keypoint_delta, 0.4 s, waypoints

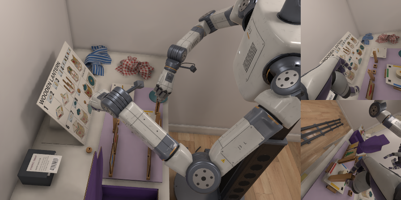R 113 852 830, -37 93 -3, -5 -6 -100, 4, tips 15 32 124, 16 58 125, 6 44 71, -10 40 62, -21 38 55. L -96 726 634, 9 97 21, 68 9 -73, 36, tips 15 -12 124, 15 -82 125, 7 -43 74, -9 -40 66, -22 -39 59. Base. Camera 997, 6 72 69, 100 -8 0

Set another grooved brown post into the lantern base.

R500510500500500495500501504t504530487i506472485m500500500r500500501l501500500 L500500500503501497497500503t500500500i500500500m500500500r500500499l501500499 B500500500
